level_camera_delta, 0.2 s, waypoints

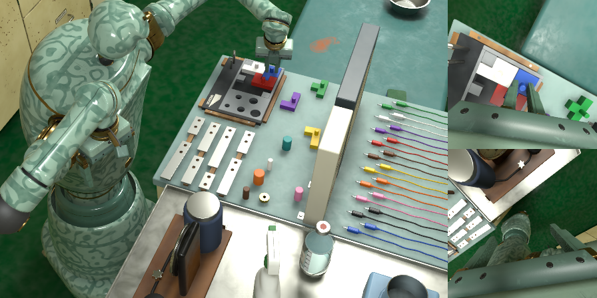R -233 1092 893, 0 100 0, -68 0 -74, 110. L 182 1315 1486, 2 99 17, 100 0 -9, 19. Base. Camera 1359, 2 75 66, 100 -2 0

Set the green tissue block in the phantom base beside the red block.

R500500500500499500500 L500491501500501500500 B500500500
